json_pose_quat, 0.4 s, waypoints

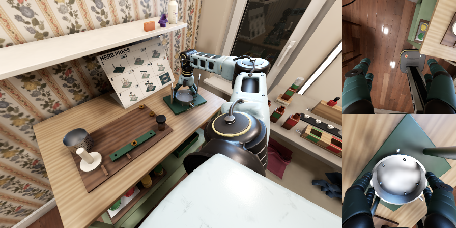R 379 -631 56, 0 0 -100, -96 -29 0, 108, tips 19 -62 132, 19 62 132, -19 61 132, -19 -61 132. L 387 239 246, 0 0 -100, 0 -100 0, 112, tips 19 66 131, 19 -66 131, -19 -66 131, -19 66 131. Base. Head -56 47. Camera 98 -68 550, 38 -57 -73, -83 -56 0
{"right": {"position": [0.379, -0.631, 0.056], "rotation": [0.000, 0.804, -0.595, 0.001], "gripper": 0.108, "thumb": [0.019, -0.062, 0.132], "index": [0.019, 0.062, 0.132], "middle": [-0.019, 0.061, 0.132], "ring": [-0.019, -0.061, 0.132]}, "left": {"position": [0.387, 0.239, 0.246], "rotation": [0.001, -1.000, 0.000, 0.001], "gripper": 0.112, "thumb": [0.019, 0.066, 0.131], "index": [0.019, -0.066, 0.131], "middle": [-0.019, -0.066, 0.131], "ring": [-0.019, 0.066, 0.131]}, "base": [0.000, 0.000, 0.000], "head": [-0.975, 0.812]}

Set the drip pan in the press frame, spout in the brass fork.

{"right": {"position": [0.378, -0.631, 0.056], "gripper": 0.112, "thumb": [0.019, -0.070, 0.129], "index": [0.019, 0.070, 0.129], "middle": [-0.019, 0.069, 0.129], "ring": [-0.019, -0.070, 0.129]}}
